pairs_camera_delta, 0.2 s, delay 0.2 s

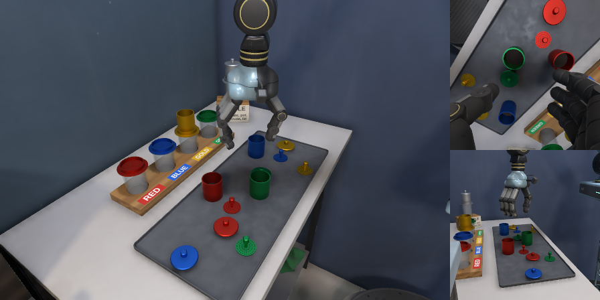R 61 -40 699, 0 83 55, -100 3 -5, 81, tips 0 -53 176, 30 50 178, 0 51 178, -30 50 178. Camera 530, -2 -83 -55

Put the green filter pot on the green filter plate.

position x=+28 y=+72 z=+15 rotation rx=+0.0 ry=+0.3 rz=-0.6 grip=+1 thumb thumb_x=+0 thumb_y=+0 thumb_z=+0 index index_x=+0 index_y=+0 index_z=+0 middle middle_x=+0 middle_y=+0 middle_z=+0 ring ring_x=+0 ring_y=+0 ring_z=+0
